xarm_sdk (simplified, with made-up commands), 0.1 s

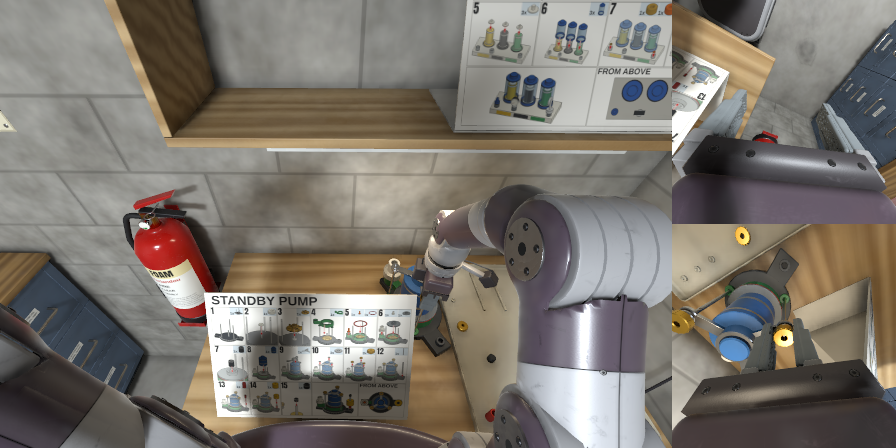R 391 -200 184, 1 0 -100, -97 26 -1, 26. L 135 387 178, 0 -1 -100, -30 95 -1, 94. Base. Camera 22 2 769, 72 1 -69, 1 -100 0
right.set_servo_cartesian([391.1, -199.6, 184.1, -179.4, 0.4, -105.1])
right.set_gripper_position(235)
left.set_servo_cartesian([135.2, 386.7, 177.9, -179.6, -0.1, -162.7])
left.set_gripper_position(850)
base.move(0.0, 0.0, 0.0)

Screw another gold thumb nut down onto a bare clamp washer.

right.set_servo_cartesian([392.4, -199.3, 184.8, -179.6, 0.8, -131.2])
right.set_gripper_position(3)
left.set_servo_cartesian([135.7, 386.6, 177.8, -179.6, -0.1, -162.7])
base.move(0.0, 0.2, 0.0)
